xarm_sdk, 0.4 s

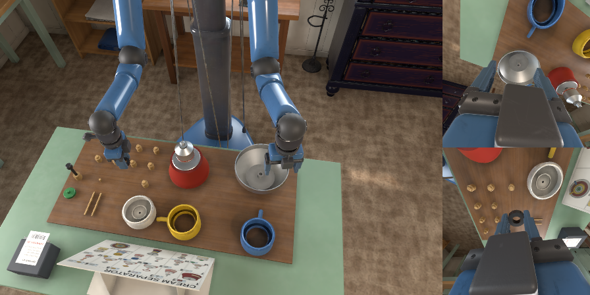R 561 -186 231, 0 0 -100, 98 17 0, 32. L 541 360 290, 0 0 -100, 24 -97 0, 83. Base. Camera 1066 293 1197, -53 -13 -84, -18 98 -4
right.set_servo_cartesian([561.2, -186.0, 230.6, 179.9, 0.0, 100.0])
right.set_gripper_position(290)
left.set_servo_cartesian([541.3, 360.4, 289.9, 179.8, -0.1, 14.0])
left.set_gripper_position(748)
base.move(0.0, 0.0, 0.0)

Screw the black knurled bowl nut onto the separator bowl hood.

right.set_servo_cartesian([541.1, -152.2, 245.8, 180.1, -0.1, 117.1])
right.set_gripper_position(0)
left.set_servo_cartesian([541.2, 360.4, 290.0, 179.8, -0.1, 14.0])
base.move(0.1, 0.1, 0.0)
